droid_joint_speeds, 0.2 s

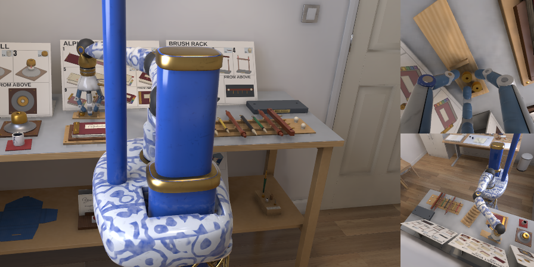R joints 9 88 90 63 -89 91 -66, 621 220 831, 1 -1 -100, -50 86 -1, 34, tips 0 -25 146, 22 12 147, -22 12 147. Torso joints 508. Base. Camera -1033 200 1476, 88 -24 -41, -23 -97 6

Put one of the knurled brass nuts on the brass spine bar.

[0.00, 0.02, -0.02, 0.00, -0.01, -0.03, 0.00, 0.76, 0.000, 0.000, 0.000, 0.000, 0.000, 0.000, 0.000, 0.000, 0.000, 0.000, 0.000, 0.000, 0.00]
